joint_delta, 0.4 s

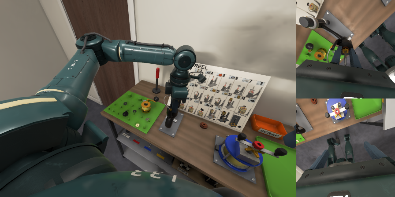R joints 131 45 -94 119 -52 98 -105, 317 -154 317, 0 0 -100, 0 -100 0, 110. L joints 105 42 -98 111 101 -88 10, 417 154 169, 0 0 -100, -84 -54 0, 26. Torso joints 333. Base. Head 37 40. Camera 97 51 483, 61 46 -64, 60 -80 0

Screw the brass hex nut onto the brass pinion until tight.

R500500500500500500500500 L526497468498514519987500 B500500500 E499500
